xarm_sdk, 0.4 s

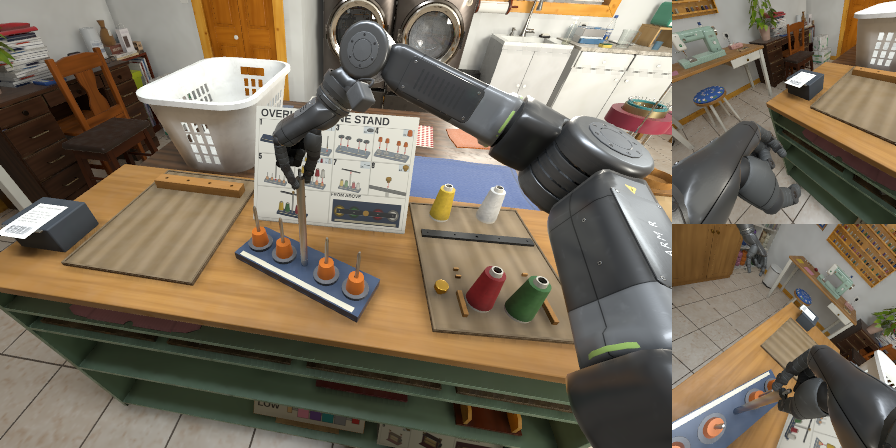R 548 -144 1056, 0 0 -100, 34 94 0, 0, tips 5 36 125, 24 54 126, 7 44 72, -10 41 64, -22 40 58. L 468 391 932, 24 -40 -88, -87 -50 0, 26, tips 15 -19 124, 15 -75 126, 7 -43 74, -10 -41 66, -21 -39 60. Base. Head -22 36. Camera 117 -31 1337, 69 -30 -66, -37 -93 3
right.set_servo_cartesian([548.0, -144.0, 1056.0, 179.9, -0.2, 159.8])
right.set_gripper_position(0)
right.move_thumb(4.7, 36.4, 125.1)
right.move_index(24.1, 53.6, 125.9)
right.move_middle(6.6, 44.1, 72.4)
right.move_ring(-9.7, 40.8, 64.0)
right.move_little(-21.8, 40.4, 57.6)
left.set_servo_cartesian([468.4, 391.4, 932.2, -179.8, -28.0, -60.1])
left.set_gripper_position(228)
left.move_thumb(15.1, -18.5, 124.2)
left.move_index(14.6, -75.5, 125.5)
left.move_middle(6.7, -43.1, 74.0)
left.move_ring(-10.0, -40.5, 65.8)
left.move_little(-21.2, -38.7, 60.0)
base.move(0.0, 0.0, 0.0)
head.move(-21.8, 36.3)

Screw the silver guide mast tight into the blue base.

right.set_servo_cartesian([548.3, -143.8, 1055.8, 179.9, -0.2, 159.8])
right.move_thumb(14.9, 41.4, 123.0)
right.move_index(19.2, 50.2, 123.3)
right.move_middle(6.6, 44.0, 71.9)
right.move_ring(-9.7, 40.8, 63.8)
right.move_little(-21.6, 40.4, 57.2)
left.set_servo_cartesian([468.4, 391.4, 932.1, -179.7, -28.0, -60.1])
left.set_gripper_position(233)
left.move_thumb(15.3, -19.0, 124.2)
left.move_middle(6.7, -43.5, 73.4)
left.move_ring(-10.1, -40.6, 65.8)
left.move_little(-20.9, -38.6, 60.1)
base.move(-0.1, -0.2, 0.0)
